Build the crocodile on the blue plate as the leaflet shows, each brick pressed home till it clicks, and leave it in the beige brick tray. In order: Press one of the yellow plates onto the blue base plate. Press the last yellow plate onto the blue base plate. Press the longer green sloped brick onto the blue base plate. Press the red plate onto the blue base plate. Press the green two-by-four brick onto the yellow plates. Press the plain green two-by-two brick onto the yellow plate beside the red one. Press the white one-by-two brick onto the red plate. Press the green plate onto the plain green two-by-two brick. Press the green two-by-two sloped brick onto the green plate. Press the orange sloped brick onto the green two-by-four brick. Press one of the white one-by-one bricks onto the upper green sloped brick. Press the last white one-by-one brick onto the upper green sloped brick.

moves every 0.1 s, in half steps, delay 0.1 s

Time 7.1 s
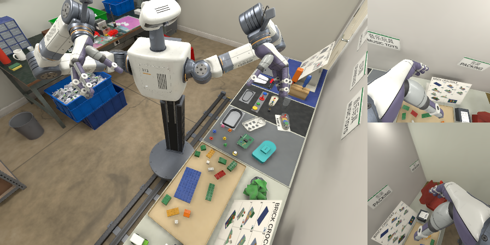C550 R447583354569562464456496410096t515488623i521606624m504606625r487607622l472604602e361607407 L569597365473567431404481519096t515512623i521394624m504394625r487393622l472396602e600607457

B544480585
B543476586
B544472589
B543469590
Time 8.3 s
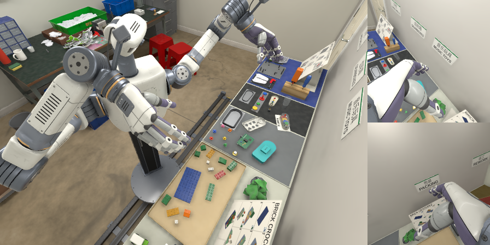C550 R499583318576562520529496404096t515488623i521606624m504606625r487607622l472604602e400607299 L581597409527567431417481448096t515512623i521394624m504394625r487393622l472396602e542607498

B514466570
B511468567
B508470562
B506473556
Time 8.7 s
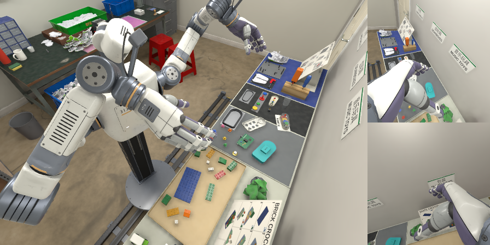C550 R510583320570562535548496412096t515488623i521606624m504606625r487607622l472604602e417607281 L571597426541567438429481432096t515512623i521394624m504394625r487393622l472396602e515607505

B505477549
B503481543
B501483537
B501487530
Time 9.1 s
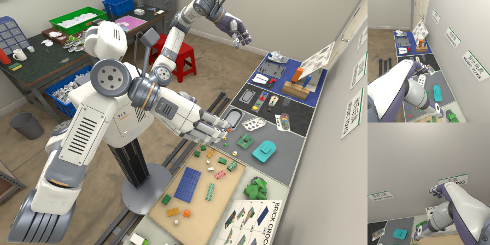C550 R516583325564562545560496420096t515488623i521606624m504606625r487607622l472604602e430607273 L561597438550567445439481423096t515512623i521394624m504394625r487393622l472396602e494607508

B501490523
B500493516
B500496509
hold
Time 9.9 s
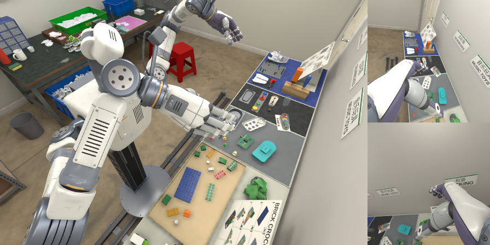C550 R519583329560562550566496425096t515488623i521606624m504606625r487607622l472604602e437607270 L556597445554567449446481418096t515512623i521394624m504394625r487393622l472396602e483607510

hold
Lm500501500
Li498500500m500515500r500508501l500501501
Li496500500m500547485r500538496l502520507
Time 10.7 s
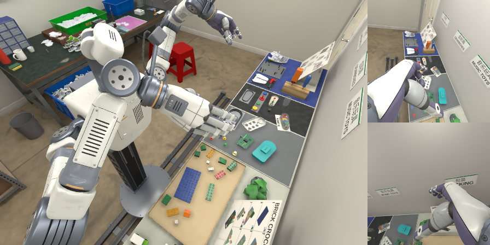C550 R519583329560562550566496425096t515488623i521606624m504606625r487607622l472604602e437607270 L555597445554567449446481418074t515512623i516395624m505451593r489455596l477447601e483607510

Ll500500482
Lr500499497
L502502500r500500498l501500498
L507506495502502500500
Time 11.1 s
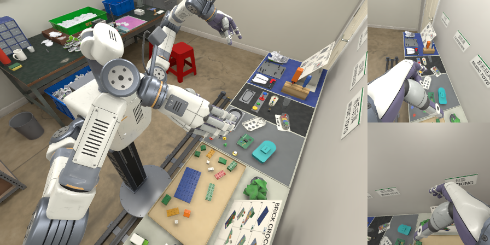C550 R519583329560562550566496425096t515488623i521606624m504606625r487607622l472604602e437607270 L555597445554567449446481418072t515512623i516395624m506457575r490460567l478461561e483607510

L514516488504508503500
L526530478505514505500
L540546468507520507500
L549564460509526510500e558530494
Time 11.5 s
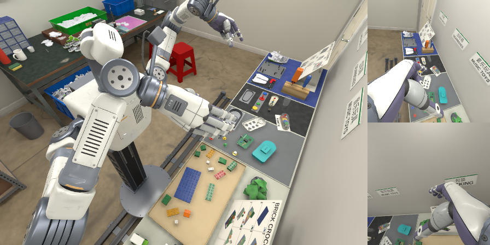C550 R519583329560562550566496425096t515488623i521606624m504606625r487607622l472604602e437607270 L557600443550569448442482420072t515512623i516395624m506457574r490460566l479461560e486607509

L555580449510532512500e570540492
L557596437512536512500e577550489
L557612429512542512500e578556483
L552628420514546513500e580570481
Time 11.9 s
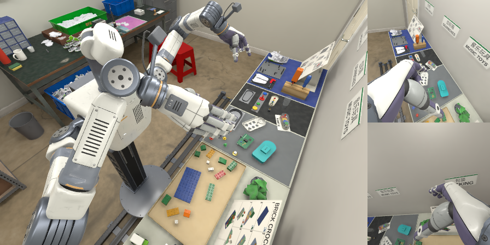C550 R519583329560562550566496425096t515488623i521606624m504606625r487607622l472604602e437607270 L566614434535575444429482432072t515512623i516395624m506457574r490460566l479461560e497614508

L544642410512552512500e581584475
L531656402512554510500
L516668395510558510500
L498674392509560510500
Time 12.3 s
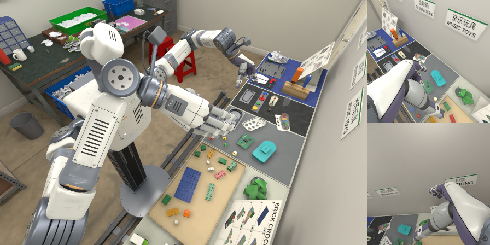C550 R519583329560562550566496425096t515488623i521606624m504606625r487607622l472604602e437607270 L574640417510582444412481456072t515512623i516395624m506457574r490460566l479461560e513629503

L479676387507562507500e550624456
L457676383503562505500e539636448
L437672384499562504500e521642447
L420660387495560503500e505632448
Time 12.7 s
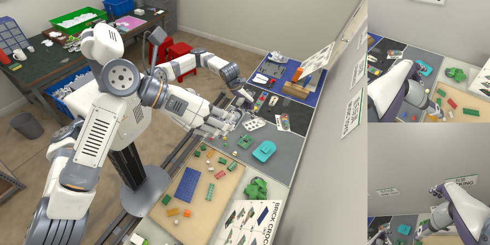C550 R519583329560562550566496425096t515488623i521606624m504606625r487607622l472604602e437607270 L569674397484585450403477493072t515512623i516395624m506457574r490460566l479461560e523652494

L403648390492558501500e489630445
L389634392488556498500e475628445
L379614398484552497500e462622447
L376596404482546497500e452612449
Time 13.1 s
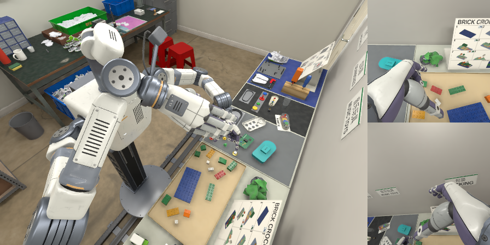C550 R519583329560562550566496425096t515488623i521606624m504606625r487607622l472604602e437607270 L551702376464582456408477531072t515512623i516395624m506457574r490460566l479461560e522677483

L375578410481542495500e446602450
L382558419479536494500e441588453
L390542430479530494500e440576459
L401530438479526494500e441564464
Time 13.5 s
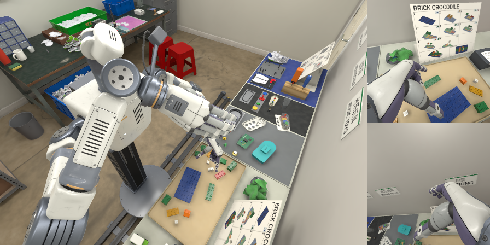C550 R519583329560562550566496425096t515488623i521606624m504606625r487607622l472604602e437607270 L527718360454578458420485559072t515512623i516395624m506457574r490460566l479461560e512696474

L412520446481522495500e445554466
L428512457485516495500e452542472
L443506468489512496500e461532477
L459502477490508496500e470522485
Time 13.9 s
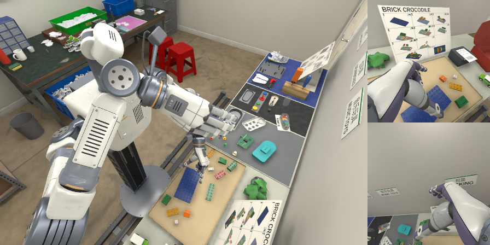C550 R519583329560562550566496425096t515488623i521606624m504606625r487607622l472604602e437607270 L510722349450574456430495571072t515512623i516395624m506457574r490460566l479461560e501707467

L474502485
L489502492496502499500
hold
L502500500
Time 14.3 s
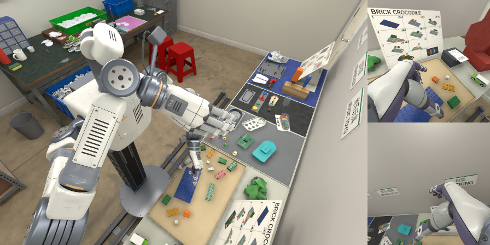C550 R519583329560562550566496425096t515488623i521606624m504606625r487607622l472604602e437607270 L504722346450573454433500574072t515512623i516395624m506457574r490460566l479461560e497710465

hold
hold
L495506493502508498500t500490501i500510501
L493512483502516498500t500488501i500511501
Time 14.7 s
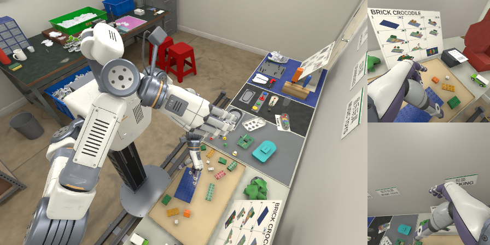C550 R519583329560562550566496425096t515488623i521606624m504606625r487607622l472604602e437607270 L504722346450573454433500574072t515512623i516395624m506457574r490460566l479461560e497710465

L487520471503526496500t500487501i500513501
L482526462503532496500t500490497i499513490
L479530456503538494500t500489491i500514486
L478532452505542495500t501487483i501512484
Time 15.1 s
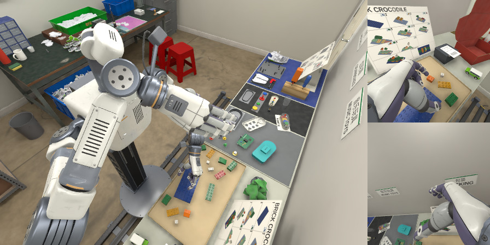C550 R519583329560562550566496425096t515488623i521606624m504606625r487607622l472604602e437607270 L501727341444575465446500584045t515496623i515415621m506457574r490460566l479461560e502710460

L476534451503544492500t501490485i501504492
L474534451503544492500t500496492i501503496
L474534451501544494500t500496496i500502498
L474532451501542494500t500498500i500501499
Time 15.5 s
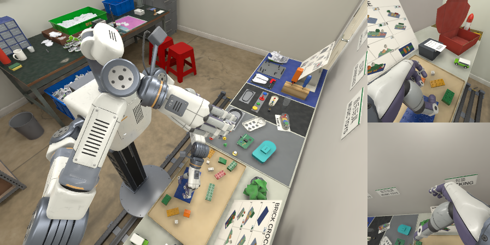C550 R519583329560562550566496425096t515488623i521606624m504606625r487607622l472604602e437607270 L496733332440578483473500596030t516484608i516423608m506457574r490460566l479461560e510709447

L478532454501540494500t500490497i501509497m500500497r500500498l500499498
L479528458501538492500t500497499i500503499m500500499r500500499l500500499
L483522467501530494500t500501499i500499500m500500501r500500501l500500501
L486516475501522496500t500504501m500500502r500500501l500500501
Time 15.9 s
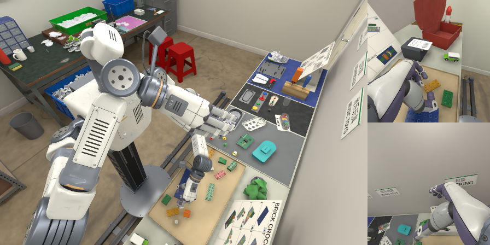C550 R519583329560562550566496425096t515488623i521606624m504606625r487607622l472604602e437607270 L491739325441581499499500600021t516478606i517428606m506457573r490460565l479461559e514708432

L492510486500512498500
L497504495
hold
hold
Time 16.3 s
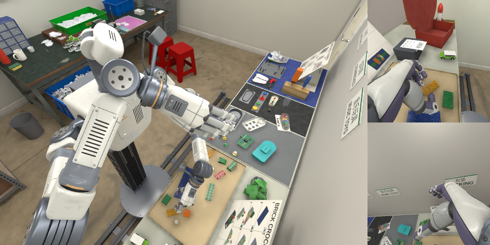C550 R519583329560562550566496425096t515488623i521606624m504606625r487607622l472604602e437607270 L490741322442581504506499600026t516481607i516424607m506457575r490460566l478461560e514708426

L497504495499500494500
L493510491498500486500
L488514486498500475500
L485518483499500467500
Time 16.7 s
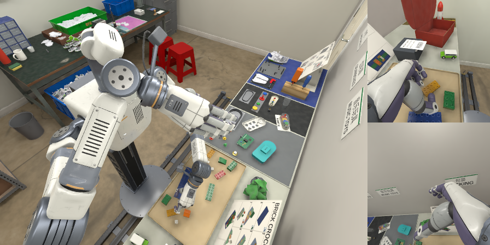C550 R519583329560562550566496425096t515488623i521606624m504606625r487607622l472604602e437607270 L489742321447585504506500600026t516481607i516424607m506457575r490460566l478461560e514708425

L481520479499500461500
L480524476497500459500
L480526474497500457500
L480528476497500457500
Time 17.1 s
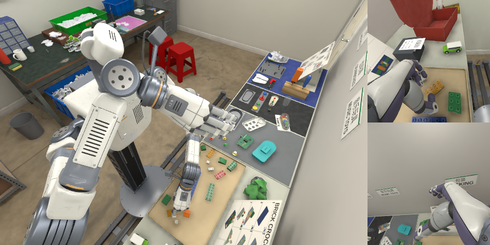C550 R519583329560562550566496425096t515488623i521606624m504606625r487607622l472604602e437607270 L487746317469595502506500600026t516481607i516424607m506457575r490460566l478461560e513708422

L479528478499500459500
L481532481498500463500
L487534484499500471500
L492534488497500481500
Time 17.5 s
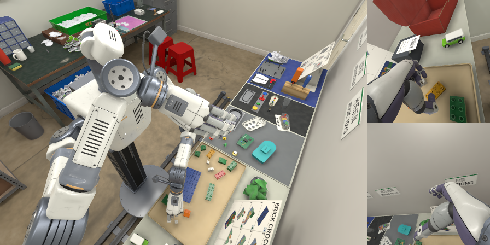C550 R519583329560562550566496425096t515488623i521606624m504606625r487607622l472604602e437607270 L484752313494600501506500600026t516481607i516424607m506457575r490460566l478461560e508710418

L497524495
hold
L500502500
hold
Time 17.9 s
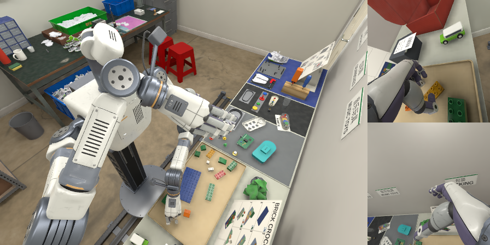C550 R519583329560562550566496425096t515488623i521606624m504606625r487607622l472604602e437607270 L483756312500600499506501600026t516481607i516424607m506457575r490460566l478461560e505712417

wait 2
L500502500
L500506500
L500510500
L500512500502500498500
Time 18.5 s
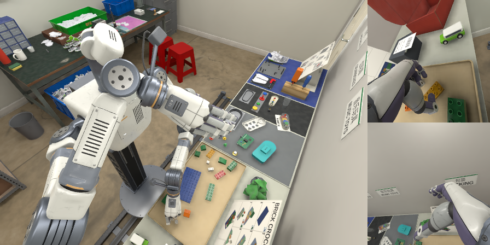C550 R519583329560562550566496425096t515488623i521606624m504606625r487607622l472604602e437607270 L483757312500600499506501600026t516481607i516424607m506457575r490460566l478461560e505712417

L500512500
L500514500
L500514500
L500514500
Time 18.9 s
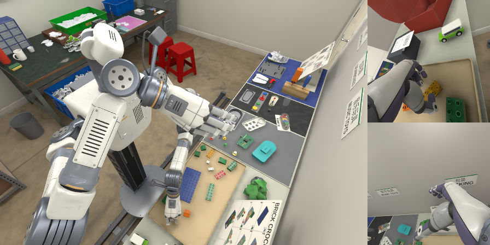C550 R519583329560562550566496425096t515488623i521606624m504606625r487607622l472604602e437607270 L483759312500600500506500600026t516481607i516424607m506457575r490460566l478461560e505712416

L500512500
L500512500
L500512500
L500514500
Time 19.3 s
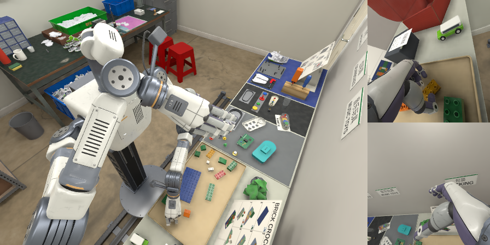C550 R519583329560562550566496425096t515488623i521606624m504606625r487607622l472604602e437607270 L483761312500600500506500600026t516481607i516424607m506457575r490460566l478461560e504712417

L500514500
L500500500
hold
hold
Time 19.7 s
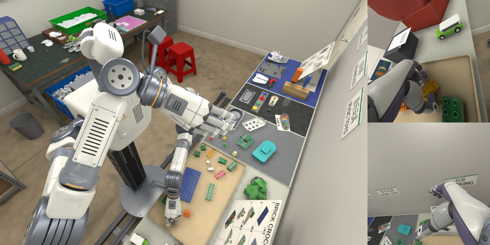C550 R519583329560562550566496425096t515488623i521606624m504606625r487607622l472604602e437607270 L483762312501600500506500600026t516481606i516424607m506457575r490460566l478461560e504712416

hold
hold
hold
L500480502
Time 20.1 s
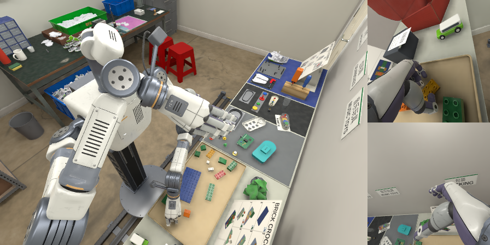C550 R519583329560562550566496425096t515488623i521606624m504606625r487607622l472604602e437607270 L483762312500600500506500600026t516481607i516424607m506457575r490460566l478461560e504712416

L500460500
L500446500
L500450500
L500466500
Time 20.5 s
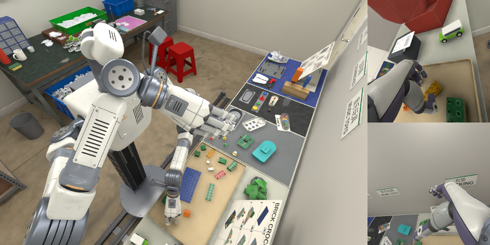C550 R519583329560562550566496425096t515488623i521606624m504606625r487607622l472604602e437607270 L483757312500600500506500600026t516482607i516424607m506457575r490460566l478461560e505712416

hold
hold
hold
L500516500
